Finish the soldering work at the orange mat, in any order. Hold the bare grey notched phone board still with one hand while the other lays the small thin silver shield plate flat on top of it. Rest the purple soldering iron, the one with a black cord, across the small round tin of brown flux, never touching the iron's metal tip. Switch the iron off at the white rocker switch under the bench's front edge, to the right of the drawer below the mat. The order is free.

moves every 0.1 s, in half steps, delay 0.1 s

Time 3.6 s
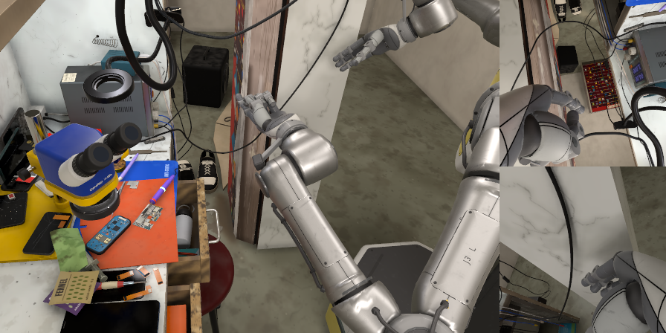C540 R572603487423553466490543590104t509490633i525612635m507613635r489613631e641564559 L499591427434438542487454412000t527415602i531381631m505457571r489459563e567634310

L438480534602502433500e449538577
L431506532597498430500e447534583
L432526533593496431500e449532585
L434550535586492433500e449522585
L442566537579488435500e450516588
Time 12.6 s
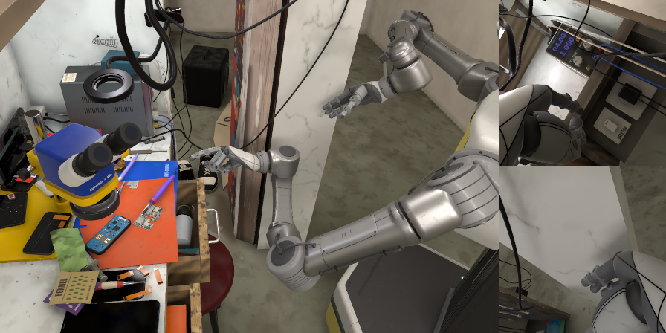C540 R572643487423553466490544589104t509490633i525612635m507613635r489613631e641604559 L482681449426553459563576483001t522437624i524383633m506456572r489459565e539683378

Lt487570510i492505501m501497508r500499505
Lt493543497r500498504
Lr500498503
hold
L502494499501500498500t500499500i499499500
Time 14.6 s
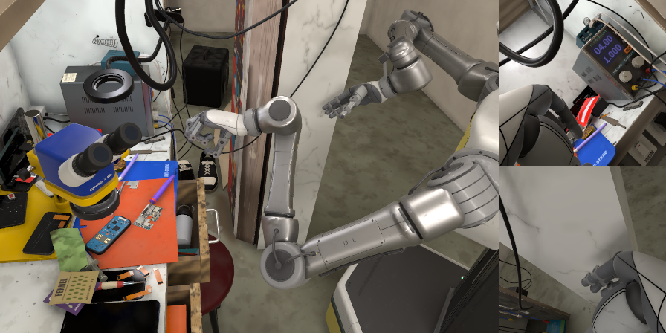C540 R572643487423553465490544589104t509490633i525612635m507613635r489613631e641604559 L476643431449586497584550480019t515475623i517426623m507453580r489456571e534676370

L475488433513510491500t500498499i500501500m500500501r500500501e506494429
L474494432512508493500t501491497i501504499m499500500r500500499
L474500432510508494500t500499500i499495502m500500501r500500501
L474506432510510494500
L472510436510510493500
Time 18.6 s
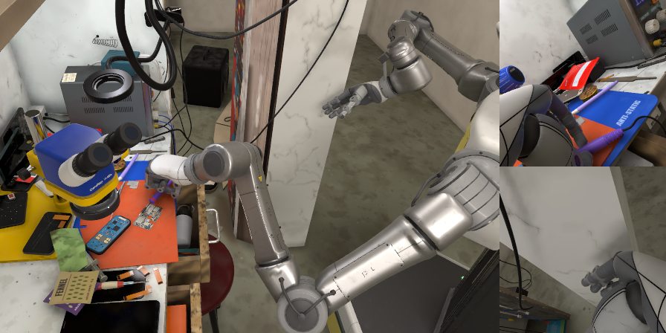C540 R572643487423553466490543590104t509490633i525612635m507613635r489613631e641604559 L459658409472595515591531471000t518462622i520439623m507453575r489456566e541679349

Lt501491497m500500497r500499497
hold
Lt501491497m500500497r500499497
hold
L500494500t501491497m500500497r500499498
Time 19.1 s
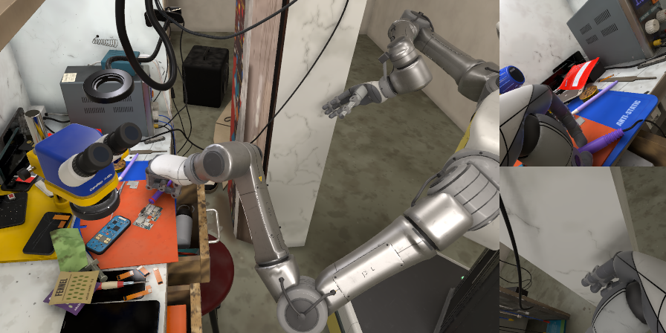C540 R572643487423553466490543590104t509490633i525612635m507613635r489613631e641604559 L459658409472595515591531471000t518462622i519439623m507453570r489455562e541679349

L500488500
L502472501t501490496m500499498r500499499
L502454501
L485448510
L460454524499500502500
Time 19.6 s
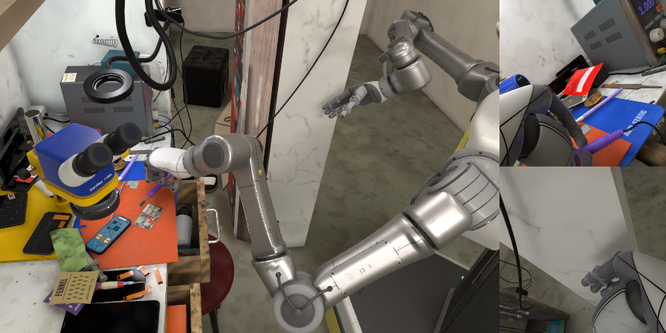C540 R572643487423553466490543590104t509490633i525612635m507613635r489613631e641604559 L457651410472595515591531471000t518462622i519439623m507452568r489454561e536674351

L438470536501498502500
L428486540
L425496543501498504500
L425498543
L425498543501498504500
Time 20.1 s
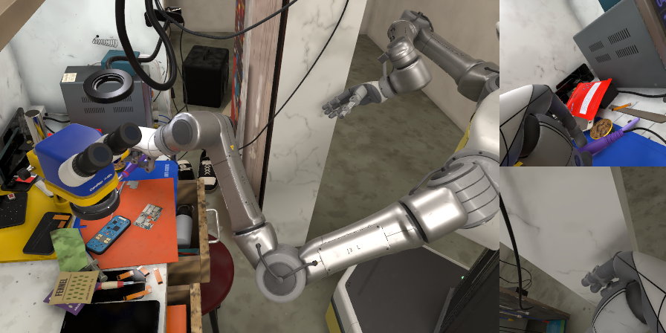C540 R572643487423553466490543590104t509490633i525612635m507613635r489613631e641604559 L438648420471595515591532472000t518462622i519439623m507452568r489454561e528665364

L427500544501496504500
L445510534
L465520521500498506500
L485518508
L497508503
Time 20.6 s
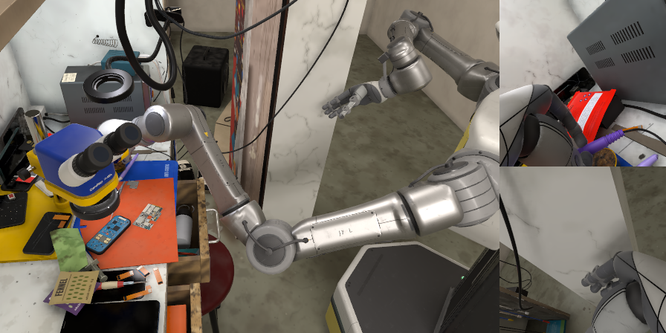C540 R572643487423553466490543590104t509490633i525612635m507613635r489613631e641604559 L426651428469594514590534474000t518462622i519439623m507452568r489454561e525660373

hold
hold
hold
hold
hold
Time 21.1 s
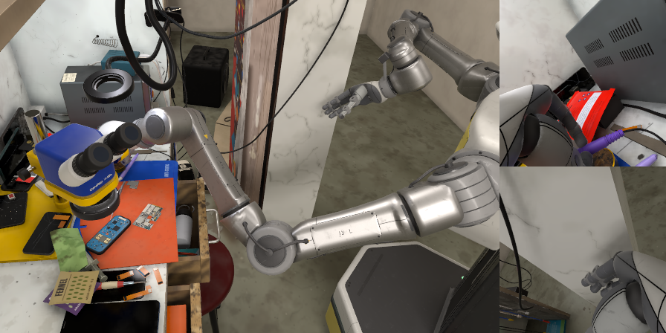C540 R572643487423553466490543590104t509490633i525612635m507613635r489613631e641604559 L425651428468594514590534474000t518462622i519439623m507452568r489454561e525661373

hold
hold
hold
hold
hold
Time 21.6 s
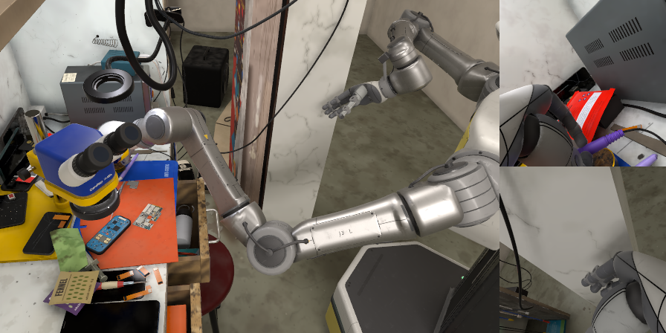C540 R572643487423553466490543590104t509490633i525612635m507613635r489613631e641604559 L425651428468594514590534474000t518462622i519439623m507452568r489454561e525661373

hold
hold
hold
hold
hold
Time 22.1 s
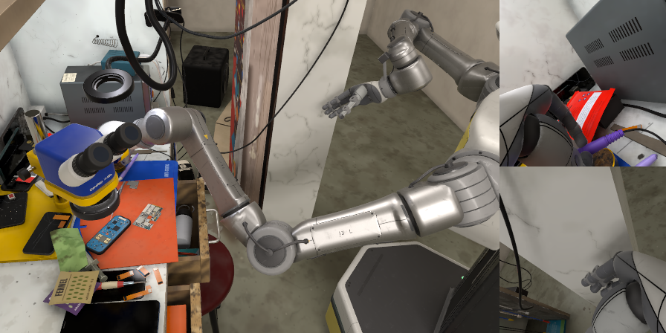C540 R572643487423553466490543590104t509490633i525612635m507613635r489613631e641604559 L425651428468594514590534474000t518462622i519439623m507452568r489454561e525661373

hold
hold
L504506499
L504514499
L504516499
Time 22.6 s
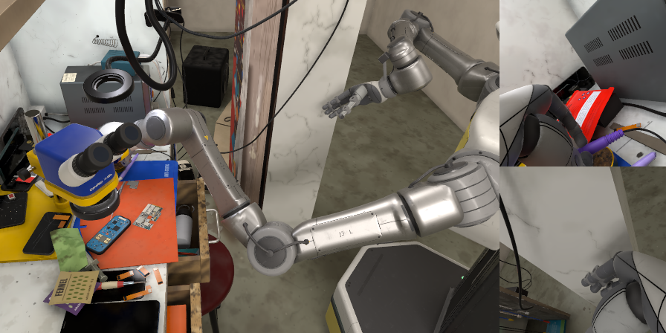C540 R572643487423553466490543590104t509490633i525612635m507613635r489613631e641604559 L426653428468594514590534474000t518462622i519439623m507452568r489454561e525662372

L502512501
L502508501
L502504501t501492497i501505497m500499500
Lt500497499i500502499m500499500
Lt500501500i500499500m500501500
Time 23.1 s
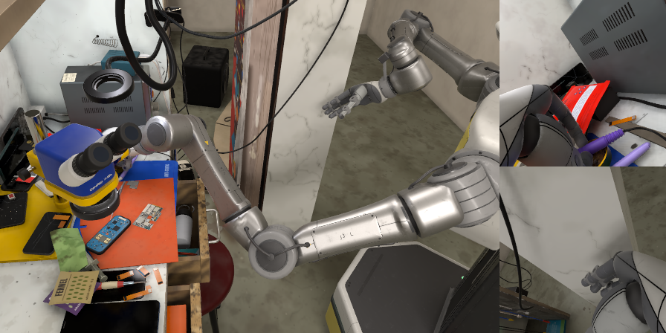C540 R572643487423553466490543590104t509490633i525612635m507613635r489613631e641604559 L426656428468594514590535474001t518462622i519439623m507451568r489454561e526663372

Lm500501500
Lt500501500i500499500
Lt500502500i500499500
Lt499504500i499497500
Lt499508500i499492500m500500504r500501503
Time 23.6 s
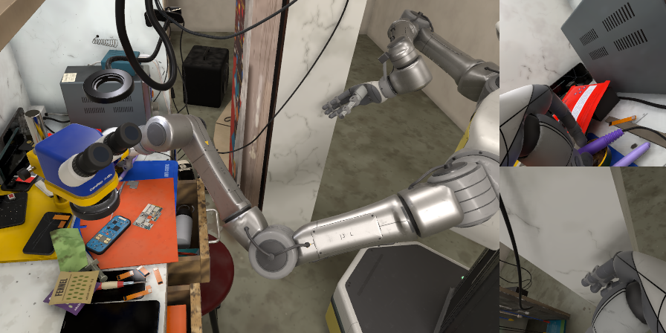C540 R572643487423553466490543590104t509490633i525612635m507613635r489613631e641604559 L426656428468594514590534474003t517464622i519437624m507452568r489454561e526663372

Lt498511500i499492500m500501506r500501506
Lt498511501m500502508r500503507
Lt499509501m499500507r500501506
Lt499507501i500499500m499499506r500501505
hold
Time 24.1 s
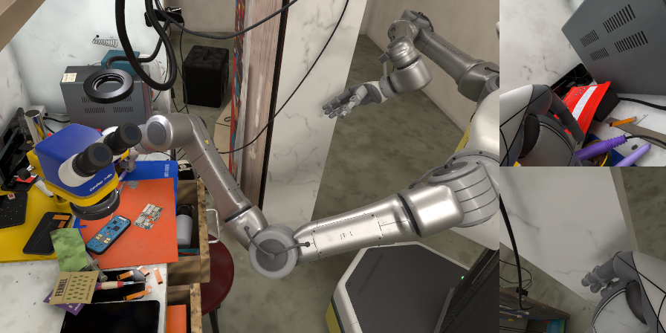C540 R572643487423553466490543590104t509490633i525612635m507613635r489613631e641604559 L426655428468594514590534474017t516473621i518428624m506453578r489457570e526663372

hold
Lt499503502m500500501
L502500501
Lt500502502
Lt500501502
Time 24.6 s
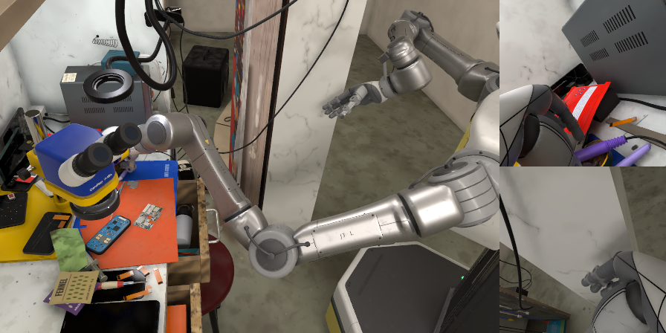C540 R572643487423553466490543589104t509490633i525612635m507613635r489613631e641604559 L426655428468594514590534474018t516474622i518428624m506453580r489457571e526663372

L502500499
L502496499t500500501
L504490499
L512476495
L519462491501500498500t500498500
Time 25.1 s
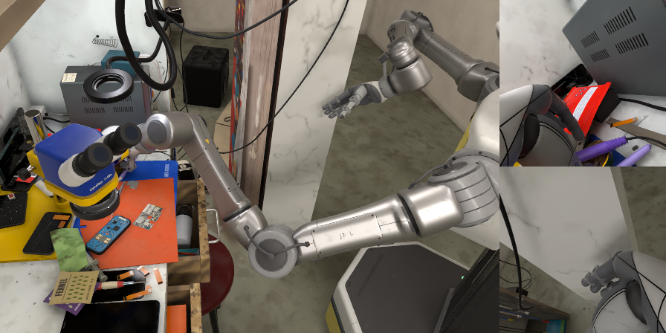C540 R572643487423553466490543589104t509490633i525612635m507613635r489613631e641604559 L427653427469594514590534474017t516474623i518428624m506453580r489457571e526663372

L527466485499502489500t501497499
L533480478497502480500t501498499i500499500
L537494473497502474500
L537504471497502472500
L535510471497504472500
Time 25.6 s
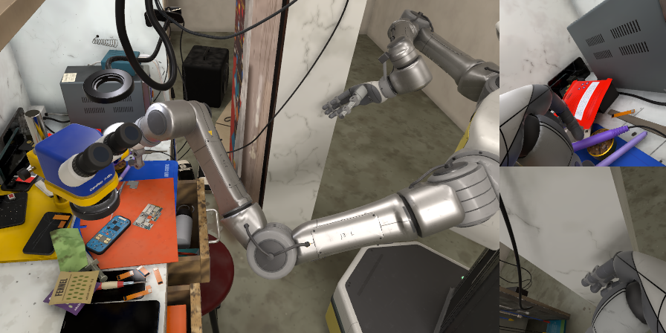C540 R572643487423553466490543589104t509490633i525612635m507613635r489613631e641604559 L435650421485598513594518472016t516472622i518427624m506453580r489457571e524659368

L532514474495504474500
L526512480496502478500
L520508487498502485500
L512502493498500491500
hold
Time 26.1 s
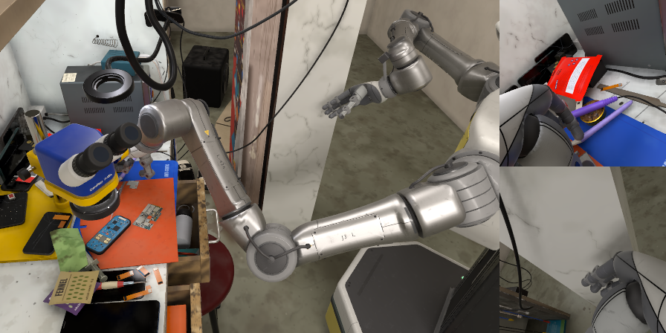C540 R572643487423553466490543590104t509490633i525612635m507613635r489613631e641604559 L442653416502599510595502470016t516472622i518427624m506453580r489457571e524657367

hold
L502498499
L502500499
L499506496500502500500
L495514495
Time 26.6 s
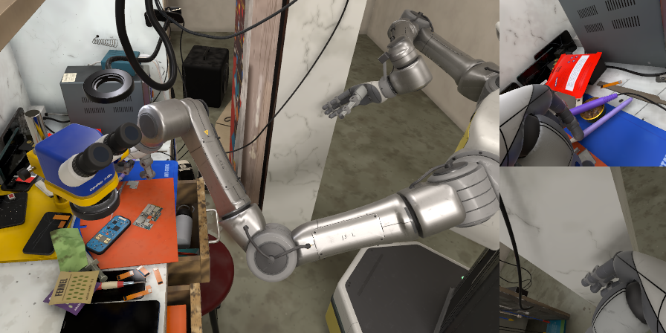C540 R572643487423553466490543590104t509490633i525612635m507613635r489613631e641604559 L441654416502599510595501470016t516472622i518427624m506453580r489457571e524657366

L495518495
L499520496
L501516498
L502512499
L502508501
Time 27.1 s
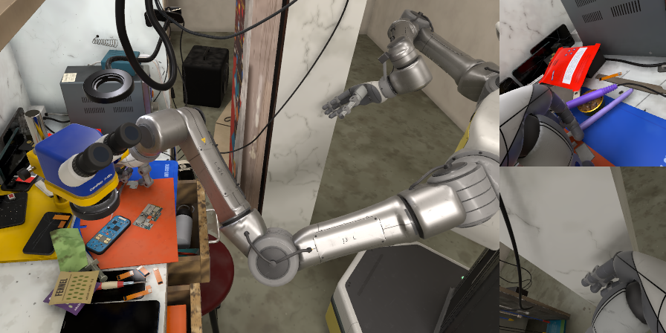C540 R572643487423553466490543590104t509490633i525612635m507613635r489613631e641604559 L440659415502599510595501469015t516472622i518427624m506453580r489457571e525660365

L502508501
Li499499500
Li499498501
Li499497501
Lt501497500i500501501
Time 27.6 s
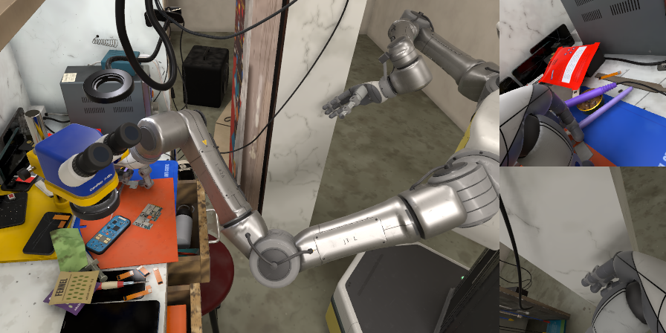C540 R573643487423553466490543590104t509490633i525612635m507613635r489613631e641604559 L440659415501599511595502470014t516472622i518429623m506453580r489457571e525660365

Lt501495500i500503501
hold
Lt500496500i500504501
Lt500501500i500499500
Lt500497499i500502499
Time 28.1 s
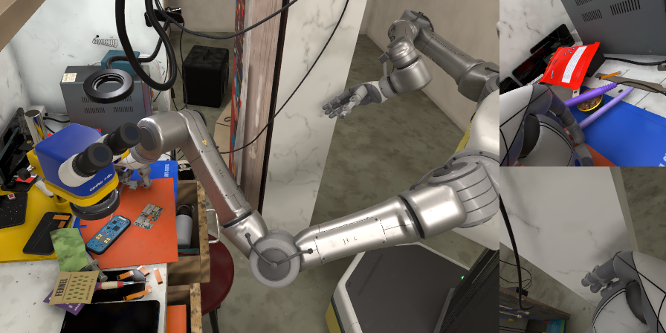C540 R572643487423553466490543590104t509490633i525612635m507613635r489613631e641604559 L440659415501599511595502470009t517468622i518432624m507453580r489457571e525660365

Lt500494499i501505498m500500497r500500497
Lt500492498i501507498
Lt500492498m500500496r500500497
Lt500492498m500500497r500500497
L502500501t500492498m500500497r500500497
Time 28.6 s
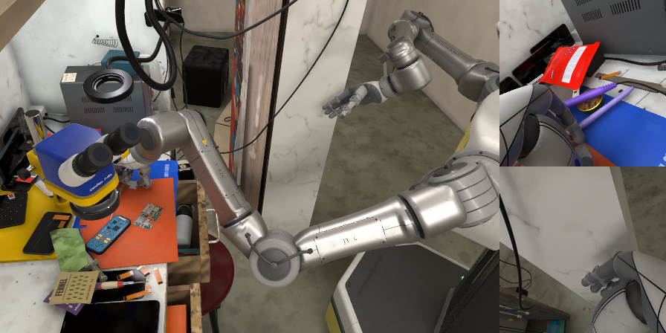C540 R572643487423553466490543590104t509490633i525612635m507613635r489613631e641604559 L440659415501599511595502470009t517468622i518432623m507453575r489457567e525660365

L502496501t500492498m500500497r500500497
L502490501t500492498m500500497r500499497
L502482501
L506476502t500492498i501508497m500500497r500499497
L510476507
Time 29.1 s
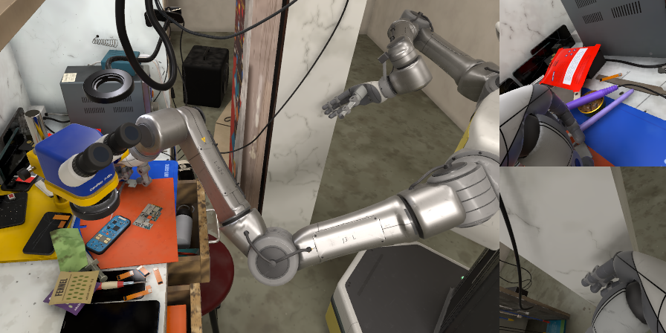C540 R572643487423553466490543590104t509490633i525612635m507613635r489613631e641604559 L441657415502599510595501470009t517467622i518431624m507453571r489456563e524659366

L512482510t500493498m500499497r500499498
hold
hold
Lt500492497m500499499r500499499
hold
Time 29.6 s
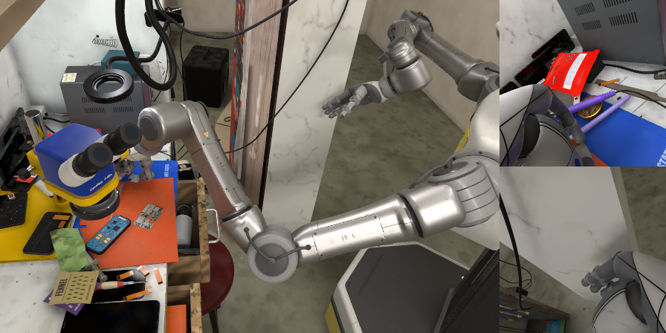C540 R572643487423553466490543590104t509490633i525612635m507613635r489613631e641604559 L442655416502599510595501470010t517467623i518432624m507452568r489454561e524658366

hold
hold
L503496503
hold
hold
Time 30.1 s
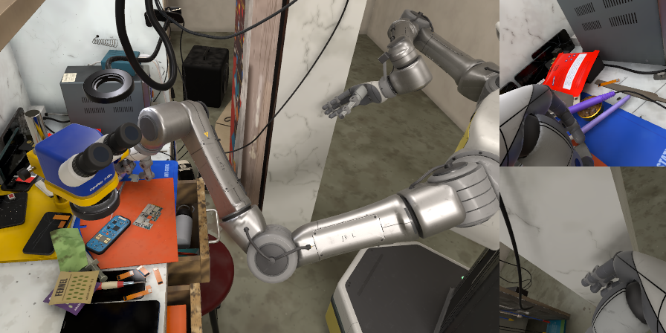C540 R572643487423553466490543590104t509490633i525612635m507613635r489613631e641604559 L442655416502599510595501470010t517467622i518432624m507451568r489454560e524658367

hold
R503500497
R503500488494500498500e496498499
R505504474485498496500e497484495
R513506456473498492500e496470493
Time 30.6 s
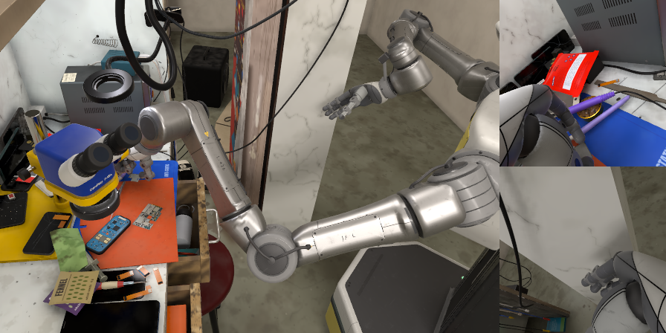C540 R573644484423552463490548587104t509490633i525612635m507613635r489613631e640602558 L442655416502599510595501470010t517467622i518432624m507451568r489454560e524658367

R519508439460500487500e495458488
R526506424450504479500e492448483
R535504414442512471500e491434481
R543498408433520464500e493426473
R544490404425532458500e498420470
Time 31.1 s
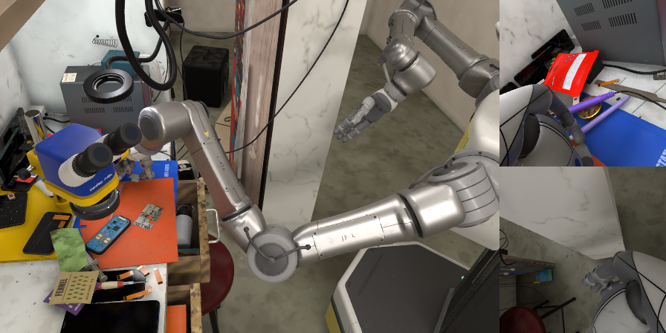C540 R579645463428544447510583555104t509490633i525612635m506613635r489613631e636586552 L442655416502599510595501470010t517467622i518432624m507451568r489454560e524658367

R541478406421544450500e504416466
R535466408418556445500e509414461
R518452414418566445500e514416458 Lt500493498
R502440420418574445500e516420457
R480430430419578450500e519426455
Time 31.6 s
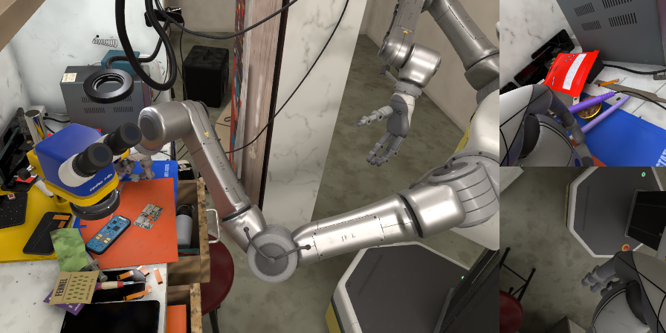C540 R585636440419542459556577469104t509490633i525612635m506613635r489613631e638562539 L442655416502599510595501470010t517467622i518432624m507451568r489454560e524658367

R462424443421580455500e520436458
R447422458426578462500e522446460
R442420471430572470500e522454465 L502496501
R440424485436564478500
R443430496446554487500
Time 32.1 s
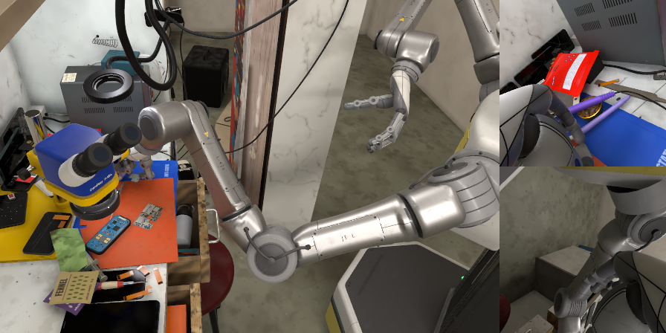C540 R571616431415552487525518405104t509490633i525612635m506613635r489613631e644544527 L442655416502599510595501470010t517467622i518432624m507451568r489454560e524658367

R451440503457542492500
R465456505468530497500
R482474505481518501500
R495488503491508502500
R502494501498502501500
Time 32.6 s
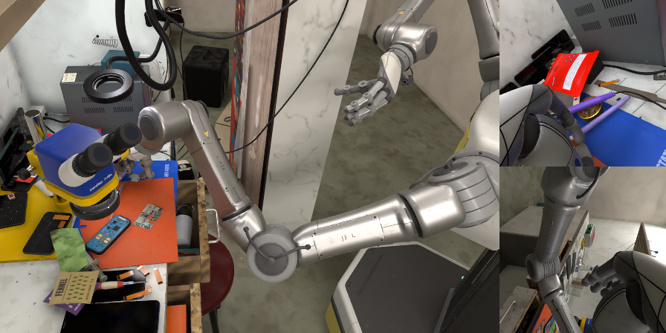C540 R562607433415553495501492400104t509490633i525612635m506613635r489613631e647539522 L442655416502599510595501470010t517467622i518432624m507451568r489454560e524658367

hold
hold
hold
Lt500493498
R504498501 Lt500493498
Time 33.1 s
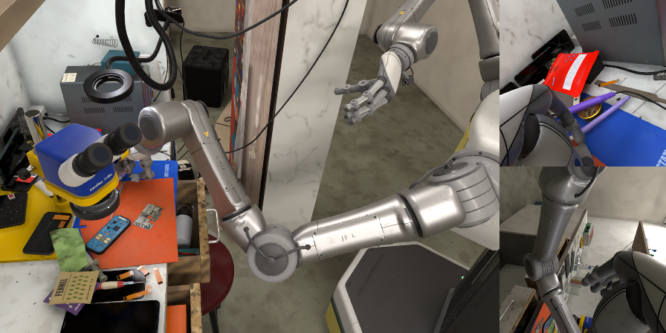C540 R562607433415553495501492400104t509490633i525612635m506613635r489613631e647539522 L442655416502599510595501470010t517467622i518432624m507451568r489454560e524658367

R506498502 Lt500493498
Lt500493498
Lt500493498
Lt500493498
Lt500493497
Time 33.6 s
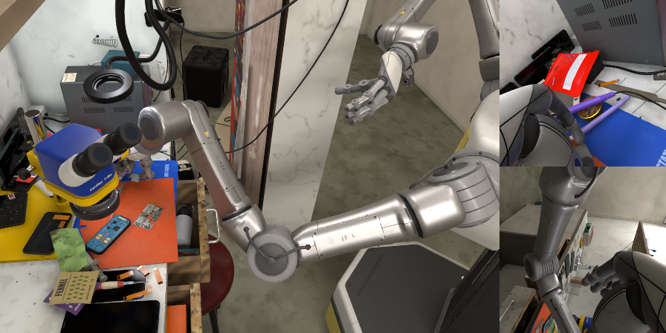C540 R563607433415553495501492400104t509490633i525612635m506613635r489613631e648539523 L442655416502599510595501470010t517467623i518432624m507451568r489454560e524658367

Rt500503501i500503499 Lt500493497
Rt503523505i501514494m500509499r500503499 Lt500493498
Rt510562501i503530483m499524495r498515495 Lt500492498
Rt517593482i503536475m499541485r495528487 Lt500493498i502508496
Rt517587469i503530474m498537482r493535479 Lt500492498
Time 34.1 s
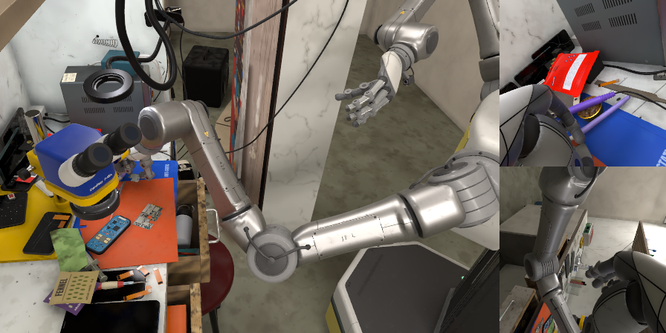C540 R563607433415553495501492400077t517545636i527640620m506637631r487628626e648539523 L442655416502599510595501470010t517468622i518432624m507451568r489454560e524658367

Rt513560465i502515485r495522485 Lt500492498
Rm499513489r497511491 Lt500492498
Rt503510490m500508492r499507493 Lt500492497
Rt501503496i500500499
Rt500501499m500503496e491510510
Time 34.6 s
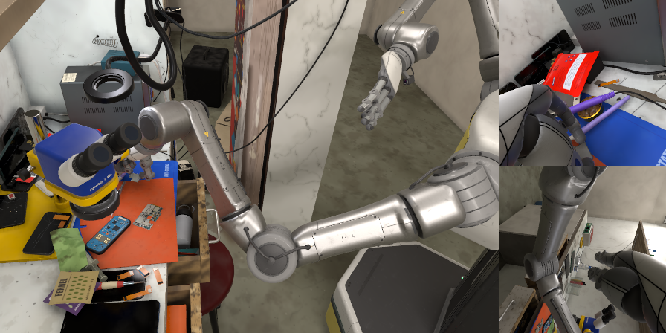C540 R563607433415553495501492400038t530604602i529652608m505664613r481655607e648539523 L442655416502599510595501470010t517468623i519432623m507451568r489454560e524658367

R502498499i500500499m500503496r500502498e486522521
Ri500504495m500503496e481530530
Rm500502498e481536532
Rm500503497e480538534
Re480542534
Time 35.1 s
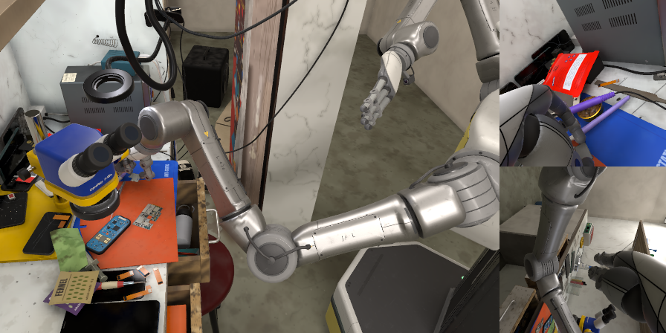C540 R563607433416553495501493400037t530605601i528652609m505665611r481657605e645546529 L442655416502599510595501470010t517468622i519432623m507451568r489454560e524658367

Rm500503497e478544533
Rm500501499e476548535
Rm500500499e473554536
Rm500501499e469560535
Re467566534
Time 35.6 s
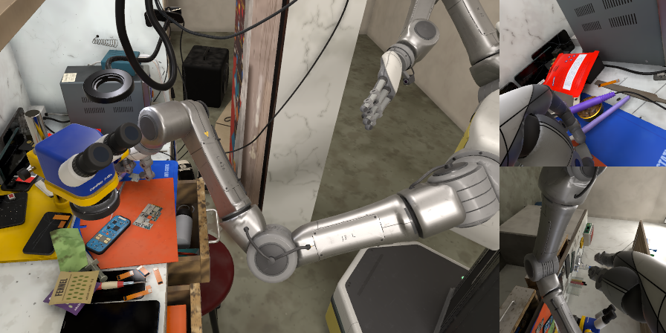C540 R563607433415553495501492400038t530605601i528652609m505666610r481657605e639557537 L442655416502599510595501470010t517468622i519432623m507451568r489454560e524658367

R493508496497504497500m500502498e460556518 L507496496500502500500
R477524487494510490500m500501498e452538495 L513496489500504500500
R460536478490516483500 L519496483500508500500e507504475
R449548473488520476500m500499501 L525496478500510500500
R442554471486524475500m500498502 L528494475500510500500
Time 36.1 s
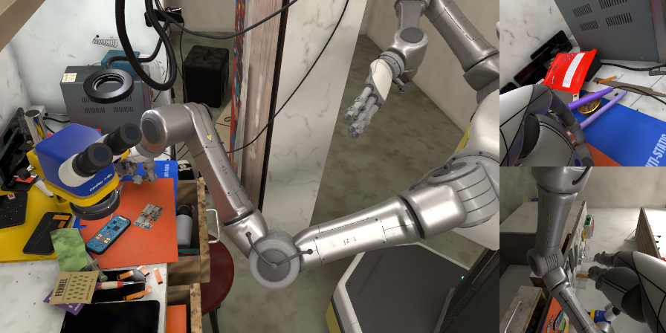C540 R553616428424565501487486402038t530605601i528652609m505667609r481657605e625567535 L446654412502599510593502464010t517468622i519432623m507451568r489454560e525659362

R442556471486524475500 L528494475500510500500
R441556473487524473500m500499501 L527494477501510498500
R441554473487524473500 L528494475501510498500
R440554470484524475500 L525494472500510500500i500507497
R440554470484524475500 L523496471500510500500
